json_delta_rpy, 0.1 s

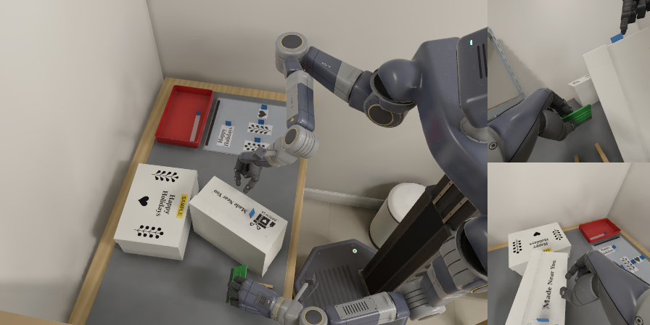R 469 -168 236, 37 37 -85, 44 -88 -19, 8, tips 15 30 125, 16 63 125, 7 44 74, -10 40 66, -21 39 60. L 526 56 94, 39 -53 -76, -71 35 -61, 1, tips 16 -39 124, 21 -54 126, 5 -55 125, -12 -53 120, -28 -51 109. Base. Camera 587 380 1209, -12 -53 -84, -98 21 1

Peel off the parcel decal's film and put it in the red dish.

{"right": {"position": {"x": -2.5, "y": 17.8, "z": 0.8}, "rotation": {"roll": 0.0, "pitch": -0.5, "yaw": 2.1}}, "left": {"grip": 0.00}}
